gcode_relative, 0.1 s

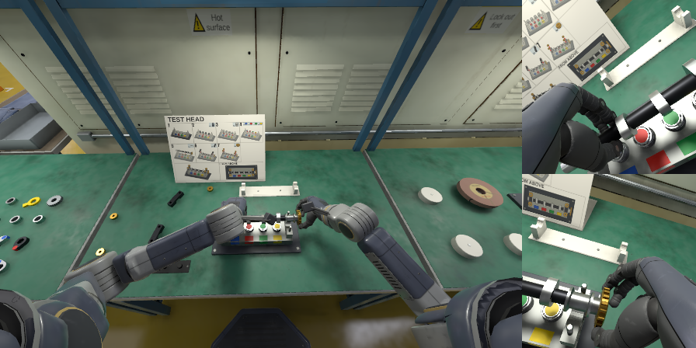R 425 -143 118, 0 38 -92, 99 -12 -5, 38, tips 14 18 124, 24 79 126, 5 64 123, -11 43 56, -22 41 51. L 422 59 116, 0 0 -100, -100 -1 0, 9, tips 16 -35 124, 24 -58 126, 6 -59 125, -10 -43 56, -22 -42 51. Base. Camera 111 -2 710, 66 -1 -75, -2 -100 0

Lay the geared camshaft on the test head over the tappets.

T1 G91 G1 X0.0 Y0.0 Z0.0 A0.0 B0.0 C0.0 S23.9
T2 G91 G1 X0.0 Y0.0 Z0.0 A0.0 B0.0 C0.0 S0.0
